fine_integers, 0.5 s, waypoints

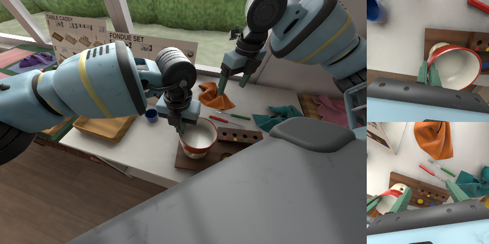R 434 -338 193, 0 0 -100, 0 -100 0, 86. L 395 -120 123, -4 -2 -100, -68 -73 4, 6. Base. Head -26 54. Camera 193 -32 472, 52 -25 -81, -43 -90 0
43434,-33825,19319,31416,-21,34,8577,39482,-11955,12321,28907,-11366,-503,586,0,0,0,-4490,9492

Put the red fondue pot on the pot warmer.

43421,-33809,19328,31414,-21,37,8577,39523,-11903,11898,28946,-11402,-537,0,-13,10,5,-4476,9484
